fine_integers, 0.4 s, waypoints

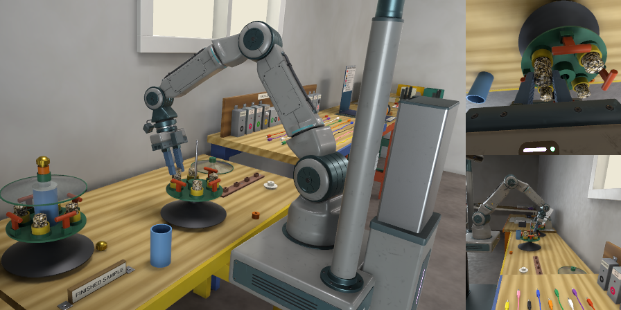R 505 57 160, -34 -2 -94, 5 -100 1, 27. Base. Camera -296 884 570, 56 -78 -29, -80 -60 7
50533,5704,16003,30783,790,-5452,2691,0,0,0

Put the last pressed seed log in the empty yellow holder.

50508,5736,14902,30860,813,-5384,2382,8,-1,0
